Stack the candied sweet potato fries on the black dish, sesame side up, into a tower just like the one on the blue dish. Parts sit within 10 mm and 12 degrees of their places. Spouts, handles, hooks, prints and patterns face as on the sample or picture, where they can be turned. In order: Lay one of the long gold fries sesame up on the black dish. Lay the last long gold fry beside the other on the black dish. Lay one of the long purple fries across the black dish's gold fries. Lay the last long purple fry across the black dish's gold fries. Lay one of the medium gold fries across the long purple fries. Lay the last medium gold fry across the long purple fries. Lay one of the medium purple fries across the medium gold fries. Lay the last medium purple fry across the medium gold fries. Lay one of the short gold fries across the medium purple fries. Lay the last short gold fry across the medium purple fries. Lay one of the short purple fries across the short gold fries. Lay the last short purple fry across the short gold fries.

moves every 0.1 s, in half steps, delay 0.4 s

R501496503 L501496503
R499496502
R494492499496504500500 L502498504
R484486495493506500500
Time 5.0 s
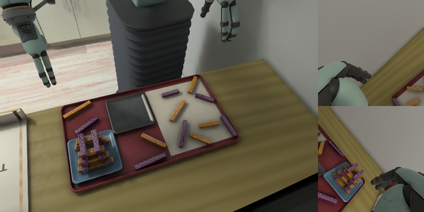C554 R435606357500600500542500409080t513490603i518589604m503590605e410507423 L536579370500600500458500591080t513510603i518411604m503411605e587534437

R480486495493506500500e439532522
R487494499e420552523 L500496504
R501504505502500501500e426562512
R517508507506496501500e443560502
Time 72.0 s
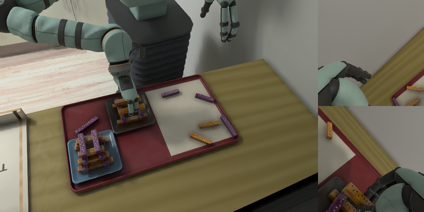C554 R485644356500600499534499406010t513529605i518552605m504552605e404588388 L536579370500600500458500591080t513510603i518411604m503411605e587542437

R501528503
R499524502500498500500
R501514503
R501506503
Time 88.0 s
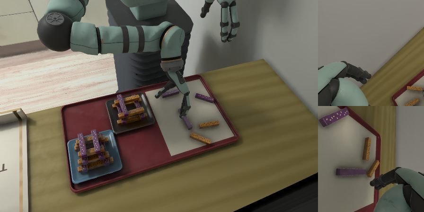C554 R517645360458585468577514437080t513490603i518586605m503590606e448591373 L536579370500600500458500591080t513510603i518411604m503411605e586541437

R530512496482530508500
R532514497482530508500
R529514498484528507500
R516508500491516504500
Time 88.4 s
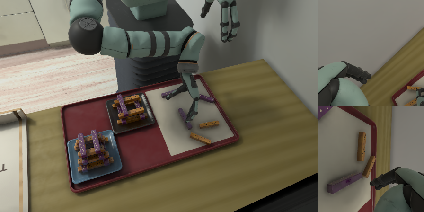C554 R525648359444577469556507418080t513490603i518586605m503590606e466594375 L536579370500600500458500591080t513510603i518411604m503411605e586541437

hold
hold
hold
hold
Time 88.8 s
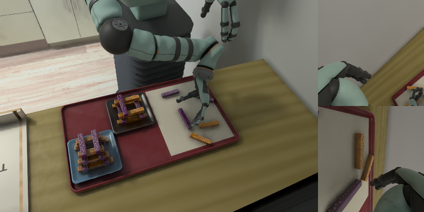C554 R531651358434570473539501408080t513490603i518586605m503590606e480596381 L537579370500600500458500591080t513510603i518411604m503411605e586541437

hold
hold
hold
hold
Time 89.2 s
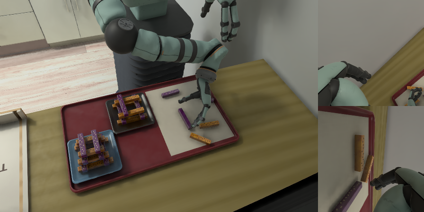C554 R530651358435570472539500408080t513490603i518586605m503590606e480596381 L536579370500600500458500591080t513510603i518411604m503411605e586541437

hold
hold
hold
hold
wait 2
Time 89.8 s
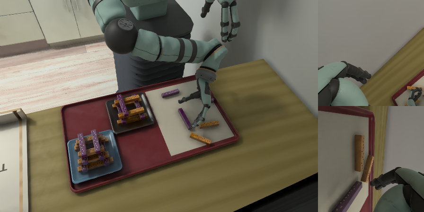C554 R530651358435570472539500408080t513490603i518586605m503590606e479596381 L536579370500600500458500591080t513510603i518411604m503411605e586541437

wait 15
R498512503497502498500
R496524502495502497500
R496524502
R498520503498500499500
R499514502
R498510503
R498506503
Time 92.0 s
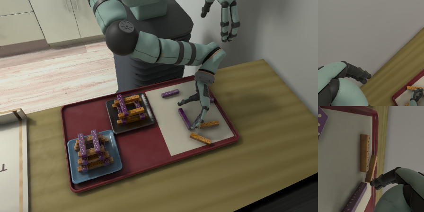C554 R530657358435571471538498408080t513490603i518586605m503590606e480599382 L536579370500600500458500591080t513510603i518411604m503411605e586541437

Ri500504499
hold
Ri500504498
Rt500506502i500498501m500497500
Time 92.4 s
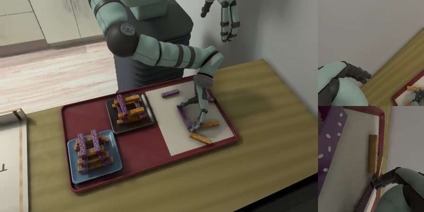C554 R530659358435571471538497408080t512489603i518586605m503590606e480601382 L536579370500600500458500591080t513510603i518411604m503411605e586541437

Ri500494501m500495499
Rt500505501
Ri500497501m500501500
Rt500505501i500497501m500501500
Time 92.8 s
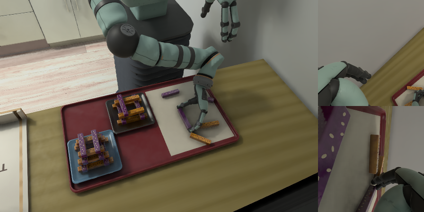C554 R530659358435571471538497408080t513492604i518589604m504588606e480601382 L536579370500600500458500591080t513510603i518411604m503411605e586541437

hold
Rt500506501i500495501m500498500
hold
hold
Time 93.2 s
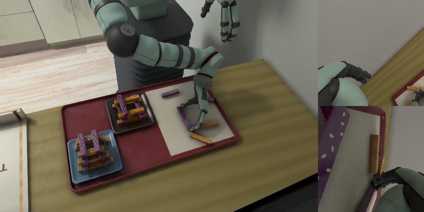C554 R530659358435571471538497408080t513494604i518587605m503588605e480601382 L536579370500600500458500591080t513510603i518411604m503411605e586541437

R498490503i500495501
R498482503501500498500
R494470503506500485500
R486462504512500472500
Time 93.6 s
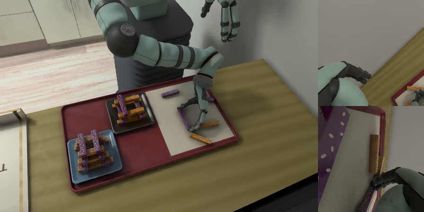C554 R530659358435571471538497408078t513495604i518586605m504587605e480601382 L536579370500600500458500591080t513510603i518411604m503411605e586541437

R475460504512502468500
R467464504513502466500
R460470505513502466500
R455474506513502466500
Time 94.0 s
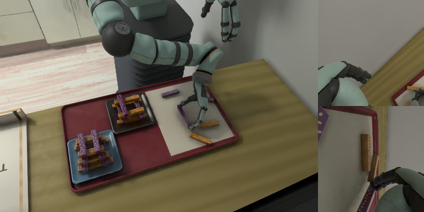C554 R528653358446581475538497408078t513495604i518585605m504587605e474598379 L537579370500600500458500591080t513510603i518411604m503411605e587541437

R449476508515502467500
R445476507515502467500
R443478506513502466500
R442480508513502466500
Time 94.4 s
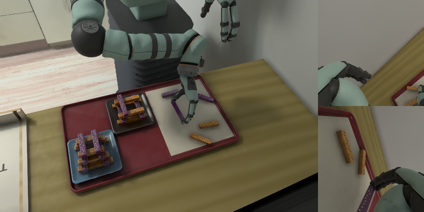C554 R520647360470594485536497407078t513495604i518585605m504587605e455594374 L536579370500600500458500591080t513510603i518411604m503411605e587541437

R441484510513500466500e392484527
R441488510513500466500
R442492508515502467500
R445496507515502467500
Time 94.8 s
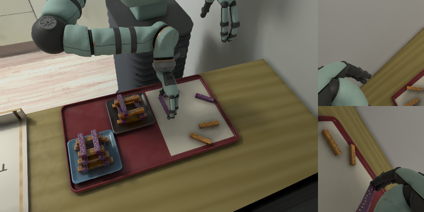C554 R508644361496600495535497406078t513495604i518585605m504586605e431593376 L536579370500600500458500591080t513510603i518411604m503411605e587541437

R449498508513502466500
R455498506514502464500
R461500507514500464500
R468504507511500465500
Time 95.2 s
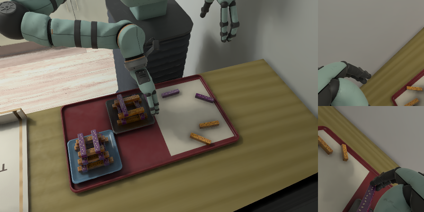C554 R496643363522597505533498406078t513495604i518585605m504586605e407588386 L536579370500600500458500591080t513510603i518411604m503411605e587541437

R476506505511502465500
R486508504512500468500
R494504503509500480500
hold
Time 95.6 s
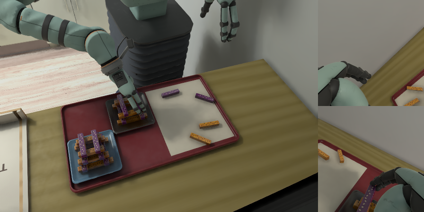C554 R488643364547587514532498405078t513495604i518585605m504586605e393583397 L536579370500600500458500591080t513510603i518411604m503411605e587541437

hold
hold
hold
hold
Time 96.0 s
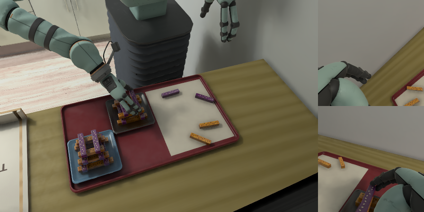C554 R487644364557580518531499405078t513495604i518585605m503586605e390582401 L536579370500600500458500591080t513510603i518411604m503411605e587541437

R503498502
R505498503
hold
hold
hold
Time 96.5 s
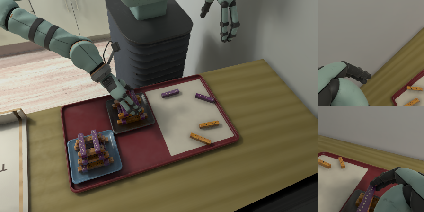C554 R487644364557580518531499405078t513495604i518585605m504586605e390583401 L536579370500600500458500591080t513510603i518411604m503411605e587541437

R501502503498502499500
R501506503498504499500
R501506503500504500500
R501506503
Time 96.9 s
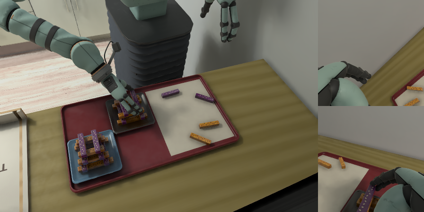C554 R488644364557580518531499405078t513495604i518585605m503586605e390583401 L536579370500600500458500591080t513510603i518411604m503411605e587541437

Rt501505501
hold
hold
Rt500502500i499498500
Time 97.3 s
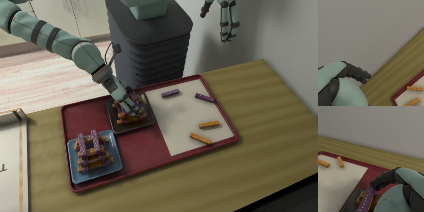C554 R488646364558580517529499404078t513495604i518585605m504586605e390586401 L536579370500600500458500591080t513510603i518411604m503411605e587541437

Rt499500500i500499500
Rt500499500i500501500m500501500
Rt500498500i500502500m500502500
Rt500498500i500502500m500503500
Rt500497500i500502500m500503500
Rt500497499i500503499
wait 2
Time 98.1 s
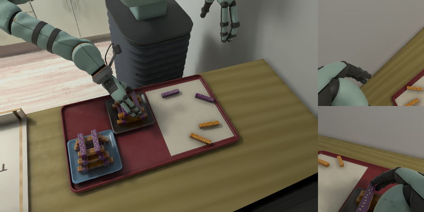C554 R488646364558580517529499404080t513492604i518587604m503587605e390586401 L536579370500600500458500591080t513510603i518411604m503411605e587541437

hold
Ri500502499
R502496501
R502492501i500503499
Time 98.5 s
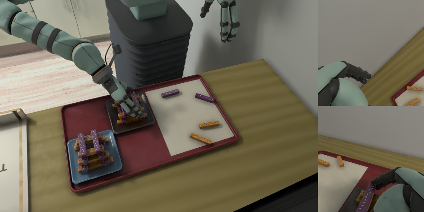C554 R488646364558580517529499404080t513489603i518588605m503590605e390586401 L536579370500600500458500591080t513510603i518411604m503411605e587541437

R501484503
R502472504497500505500i500503499
R505464503493500517500i500501500
R515464502492500525500t499501500i500499500
R533470498489500531500
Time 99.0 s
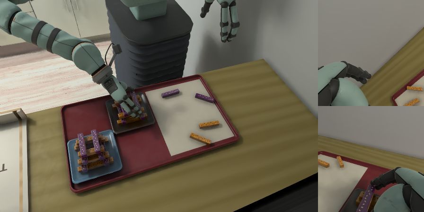C554 R488645364558580517529499404080t513489603i518589604m503590605e390585401 L536579370500600500458500591080t513510603i518411604m503411605e587541437

R533480498489500526500
R518490501495500513500
hold
hold
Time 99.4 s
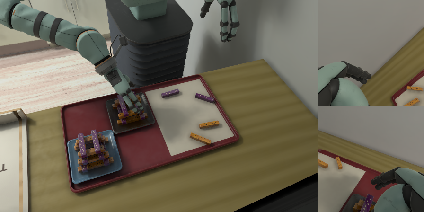C554 R491639363543590511529498404080t513489603i518589604m503590605e394582396 L536579370500600500458500591080t513510603i518411604m503411605e587541437

hold
R501496503
R503498502501500503500t500504502i500493502m500497500
R522500499498500511500t500510501i500487501m500491500e528508475
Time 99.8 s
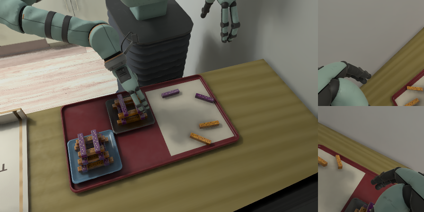C554 R493638363538592509530497405080t512490603i518589604m503590605e397583393 L536579370500600500458500591080t513510603i518411604m503411605e586541437

R541504496495502520500t500513501i500484501m500488500
R562508492493504524500i500488500m500488500
R579510491494504527500t500508500i500489500m500488500
R590512488494504527500t500504499i500489500m500488500
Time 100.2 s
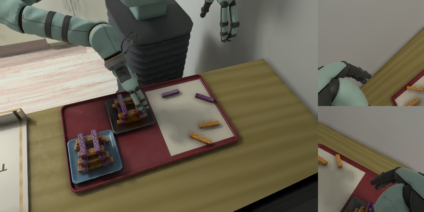C554 R496639363533594508530498404074t512495604i518579605m503584605e400584391 L536579370500600500458500591080t513510603i518411604m503411605e587542437

R593514487492504525500t500502498i500495500m500488500
R593516487492504525500t500507499i500496500m500495500
R593514487493504524500t500510500m500495500
R591514486496504514500t500503500i500495500m500499500
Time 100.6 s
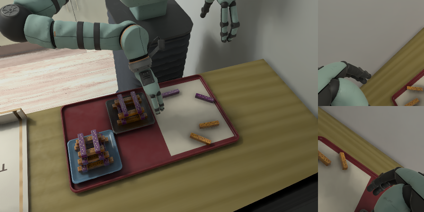C554 R510642360516599504527500404050t513505605i518567605m504571605e422592378 L536579370500600500458500591080t513510603i518411604m503411605e587541437

R590516485498504503500t500501500i500499500m500498500
R584518486t501500500m499500500
R574518488499502497500t500505500i500499500m500498500
R557516489499504497500t500502500i500501500m500499500
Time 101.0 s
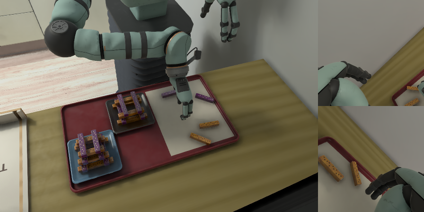C554 R530646356499600500524500403037t513513605i518562605m504564605e450596374 L536579370500600500458500591080t513510603i518411604m503411605e586541437

R541514494t500503500i500499500
R520508498i500501500
R504500500
hold
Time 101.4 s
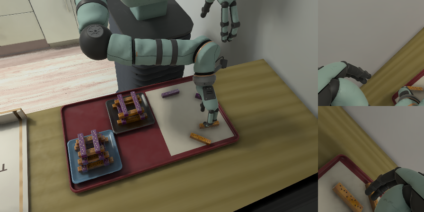C554 R547650353499600500522501402034t513515605i518561605m503562605e467599377 L536579370500600500458500591080t513510603i518411604m503411605e586541437

hold
hold
hold
R497498501
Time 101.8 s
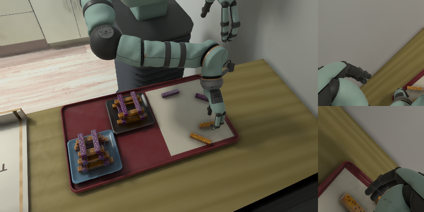C554 R550652353500600500522500402034t513516605i518562605m503562605e470600378 L536579370500600500458500591080t513510603i518411604m503411605e586541437

hold
hold
hold
R497518501t500506500i500494500m500495500e503504502
R497538501t500511500i500489500m500489500
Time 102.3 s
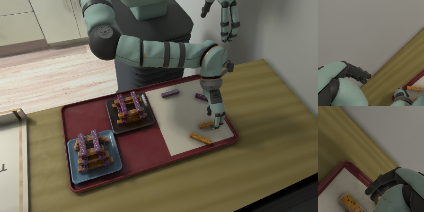C554 R549652352500600500522500402034t513516605i518562605m503562605e469600378 L536579370500600500458500591080t513510603i518411604m503411605e586541437

R496530502t500512500i500488500m500488500
R498514503t500503499i500498499m500499499
R499504502t500507498i499495498m500498499
Rt500503500i500498500m500497500
Rt500502500i500498500m500498500
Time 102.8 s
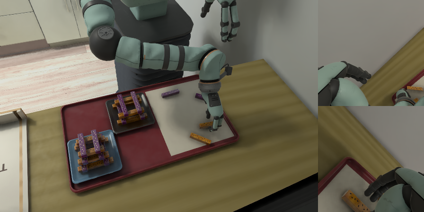C554 R549657352500600500522500402020t513523605i518555606m503555605e469602379 L536579370500600500458500591080t513510603i518411604m503411605e586541437

Rt500504499i500496499m500498500
Rm500499499
Rt501506498i500495499m500498499
hold
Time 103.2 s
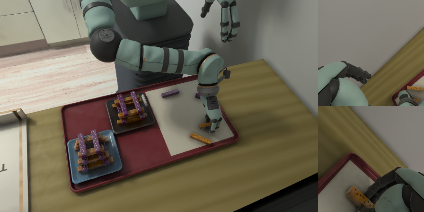C554 R549659352500600500522500402011t513527604i518551605m503552605e469603379 L536579370500600500458500591080t513510603i518411604m503411605e586541437

R501494503
R501488503
R498478503
R490460506
R477448508500498500500
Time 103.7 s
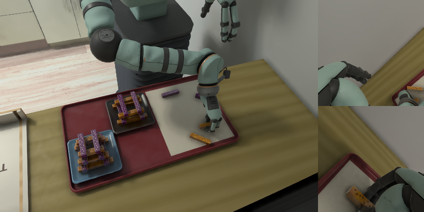C554 R549658352500600500522500402010t513528604i518550605m503551605e469602379 L536579370500600500458500591080t513510603i518411604m503411605e586541437

R449450512
R423458518499496502500
R409468521
R406474522502496501500e407478492
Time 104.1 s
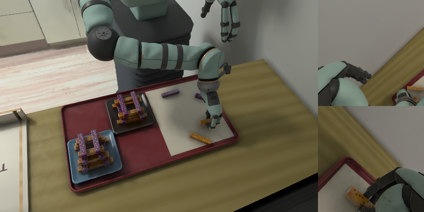C554 R547651353500600500522500403010t513528604i518550605m503551605e466599377 L537579370500600500458500591080t513510603i518411604m503411605e586541437

R406478522502494501500e406474499
R406480522502494501500
R406480522502496501500
R405480524501496503500
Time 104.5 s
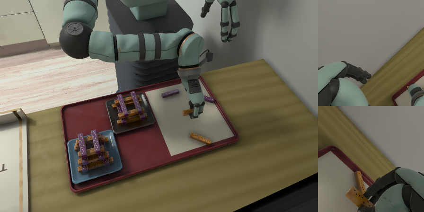C554 R526643357501600499526499403010t513528604i518550605m503551605e447595374 L536579370500600500458500591080t513510603i518411604m503411605e587541437

R405482524501496503500
R406480522502496501500
R411482522502494501500
R419486520
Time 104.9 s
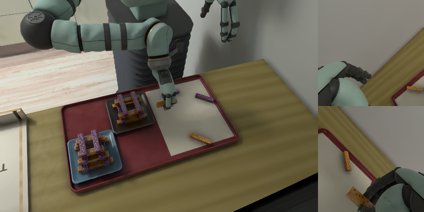C554 R505639362500600499530499405010t513528604i518550605m503551605e426589377 L536579370500600500458500591080t513510603i518411604m503411605e587541437

R437492517501496503500
R456496512
R477498508
R494498503
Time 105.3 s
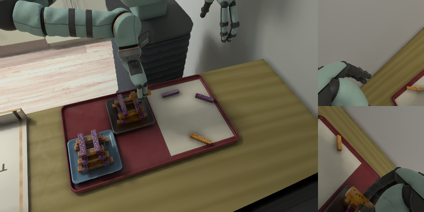C554 R486637366500600500533499406010t513528604i518550605m503551605e406581386 L536579370500600500458500591080t513510603i518411604m503411605e587541437

hold
hold
R499514502500504500500
R499528502500508500500
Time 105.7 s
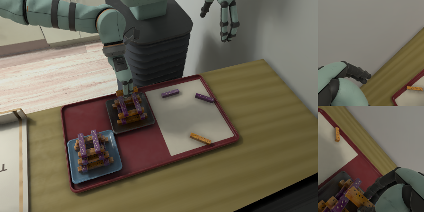C554 R481637367500600500534500406010t513528604i518550605m503551605e400578390 L536579370500600500458500591080t513510603i518411604m503411605e587541437

R501524503500506500500
R501514503
R501506503
hold
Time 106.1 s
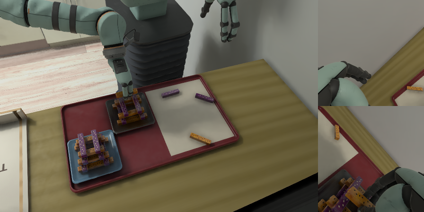C554 R481640366500600500531500405010t513528604i518550605m503551605e401580390 L536579370500600500458500591080t513510603i518411604m503411605e587541437

hold
hold
hold
hold
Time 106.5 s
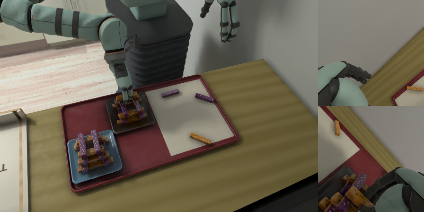C554 R481643366500600500530500405010t513528604i518550605m503551605e401582390 L536579370500600500458500591080t513510603i518411604m503411605e587541437

hold
R502496504
hold
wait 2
Rt500503499i500497499m500499500
